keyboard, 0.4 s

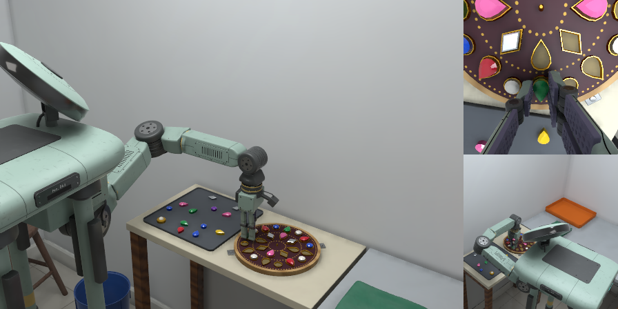R 72 873 1379, 0 100 0, -43 0 -90, 19. Base. Camera 913, 1 41 91, 100 -2 0

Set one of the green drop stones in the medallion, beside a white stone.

> f3 x3
